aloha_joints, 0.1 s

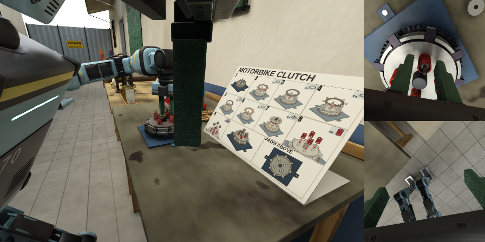R joints 159 65 -91 111 -61 114 -107, 398 -338 253, 0 0 -100, -35 -94 0, 110. L joints 128 56 -86 112 97 -98 114, 477 273 81, -1 0 -100, 84 -54 -1, 31. Torso joints 337. Base. Camera 389 -398 307, 21 91 -36, 98 -22 1
[2.242, 0.970, -1.499, 1.951, 1.699, -1.710, 1.989, 0.28, 2.781, 1.128, -1.582, 1.938, -1.071, 1.995, -1.863, 1.00, 0.337, 0.000, 0.000, 0.000]

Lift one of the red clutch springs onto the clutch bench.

[2.242, 0.970, -1.499, 1.950, 1.699, -1.711, 1.989, 0.07, 2.781, 1.128, -1.582, 1.938, -1.071, 1.995, -1.863, 1.00, 0.337, 0.000, 0.000, 0.000]
